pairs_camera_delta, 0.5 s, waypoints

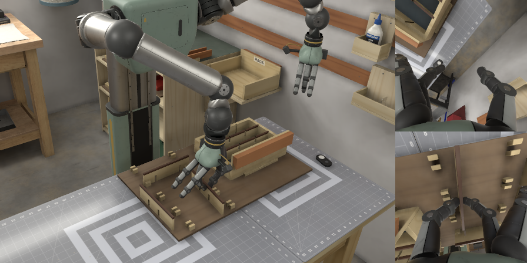R 29 161 1293, -12 86 49, -84 18 -52, 2, tips 0 -11 145, 23 103 129, 0 9 147, -23 102 129. L 382 -171 1518, -3 84 54, 32 -51 80, 63, tips 0 42 145, 23 -100 131, 0 -39 147, -23 -103 129. Base. Camera 890, 4 -84 -54

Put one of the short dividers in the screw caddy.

R: position x=+0 y=-6 z=-4 grip=-2 thumb thumb_x=+0 thumb_y=+23 thumb_z=-12 index index_x=+0 index_y=-13 index_z=+10 middle middle_x=+0 middle_y=-33 middle_z=-22 ring ring_x=+0 ring_y=-11 ring_z=+10 | L: position x=+0 y=+0 z=+0 rotation rx=+0.1 ry=+0.0 rz=+0.0 grip=+1 thumb thumb_x=+0 thumb_y=+1 thumb_z=+0 index index_x=+0 index_y=-3 index_z=-3 middle middle_x=+0 middle_y=+0 middle_z=+0 ring ring_x=+0 ring_y=+0 ring_z=+0 | base forward=+0 left=+0 turn_left=+0.0
